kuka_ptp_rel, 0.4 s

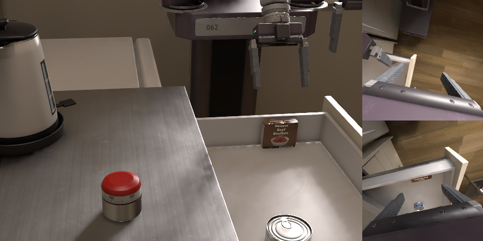R joints -37 30 123 -90 19 123, 450 3 931, 54 0 -84, 0 100 0, 110. L joints 1 22 101 0 57 -1, 427 194 1012, 0 0 -100, 0 100 0, 110. Torso joints 663. Camera 1555 -401 1416, -88 13 -46, 13 99 2

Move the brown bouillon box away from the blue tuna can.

R: PTP_REL {A1 -0.19, A2 -1.09, A3 0.41, A4 2.05, A5 0.14, A6 -2.00}
L: PTP_REL {A1 -0.01, A2 -0.05, A3 0.07, A4 0.00, A5 -0.03, A6 0.01}
